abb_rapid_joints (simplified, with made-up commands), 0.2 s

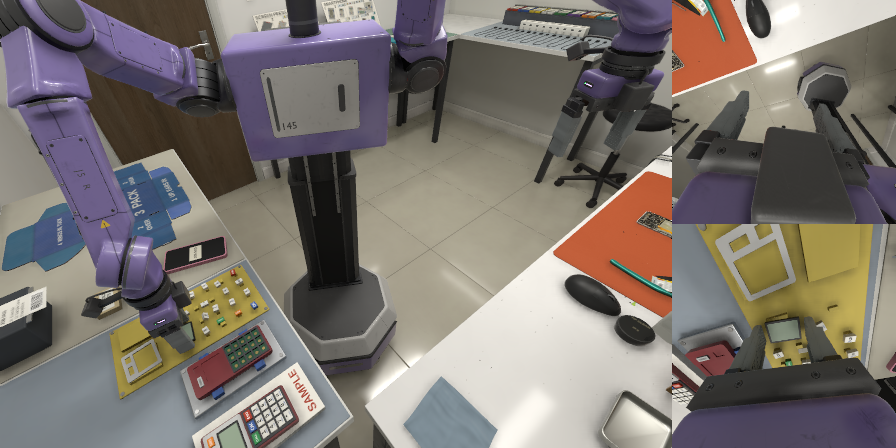R joints 135 20 2 108 137 34 76, 466 -309 20, 0 0 -100, -92 -38 0, 55. L joints 157 -14 -53 117 51 -74 -43, 349 472 257, 0 0 -100, 0 -100 0, 94. Torso joints 778. Base. Camera 807 -6 559, -74 3 -67, 11 99 -7
T_ROB_R: MoveAbsJ [134.6,20.3,2.0,108.1,137.5,33.8,75.8], v10, fine, tool0;
T_ROB_R: g_MoveTo 55.0;
T_ROB_L: MoveAbsJ [156.8,-13.7,-52.8,116.6,50.7,-73.9,-43.3], v10, fine, tool0;
T_ROB_L: g_MoveTo 94.0;
Set_torso [777.7];
Set_base [0.0,0.0,0.0];

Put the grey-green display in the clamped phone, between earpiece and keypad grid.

T_ROB_R: MoveAbsJ [134.5,20.3,2.0,108.0,137.5,33.9,75.7], v10, fine, tool0;
T_ROB_R: g_MoveTo 40.0;
